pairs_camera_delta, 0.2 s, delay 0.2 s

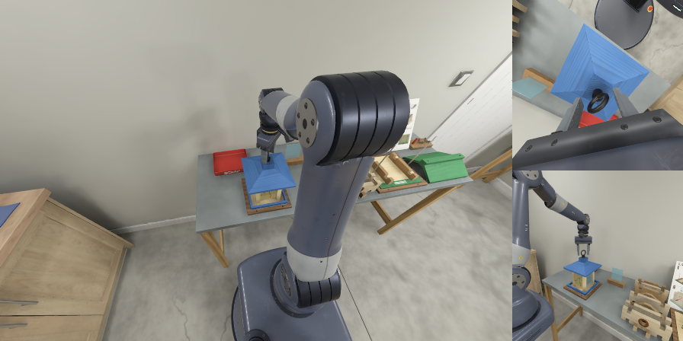R 48 -61 676, 0 64 77, -49 67 -56, 57. Base. Head -12 50. Camera 756, 0 -64 -77

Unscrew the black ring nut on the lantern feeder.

position x=+0 y=-1 z=+0 rotation rx=+0.0 ry=+32.2 rz=+38.2 grip=-42 | base forward=+0 left=+0 turn_left=+0.0 | head pan=-0.1 tilt=-0.1
